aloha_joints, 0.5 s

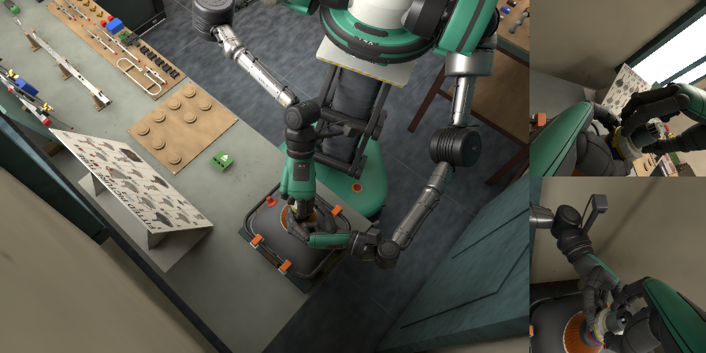R joints 106 28 -99 95 69 -59 52, 557 14 269, 2 0 -100, 91 41 2, 32, tips 15 22 124, 24 68 125, 6 71 125, -10 42 57, -22 42 51. L joints 57 19 -40 51 120 -76 8, 559 17 236, -61 -79 -9, -79 59 18, 42, tips 15 -20 124, 23 -77 126, 7 -77 125, -10 -43 55, -22 -42 50. Torso joints 267. Base. Camera 932 95 1152, -40 -19 -90, -42 91 0
[0.995, 0.338, -0.690, 0.889, 2.102, -1.327, 0.135, 0.44, 0.015, -0.020, 0.124, 0.023, -0.077, 0.126, 0.007, -0.077, 0.125, -0.010, -0.043, 0.055, -0.022, -0.042, 0.050, 1.848, 0.482, -1.721, 1.662, 1.209, -1.037, 0.900, 0.33, 0.015, 0.022, 0.124, 0.024, 0.068, 0.125, 0.006, 0.071, 0.125, -0.010, 0.042, 0.057, -0.022, 0.042, 0.051, 0.267, 0.000, 0.000, 0.000]

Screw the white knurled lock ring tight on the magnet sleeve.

[0.994, 0.341, -0.691, 0.894, 2.102, -1.327, 0.140, 0.30, 0.018, -0.035, 0.121, 0.022, -0.067, 0.124, 0.006, -0.065, 0.122, -0.010, -0.043, 0.056, -0.021, -0.041, 0.051, 1.846, 0.481, -1.723, 1.663, 1.209, -1.042, 0.901, 0.55, 0.015, 0.012, 0.124, 0.024, 0.082, 0.125, 0.006, 0.083, 0.125, -0.010, 0.041, 0.062, -0.021, 0.039, 0.058, 0.267, 0.000, 0.000, 0.000]
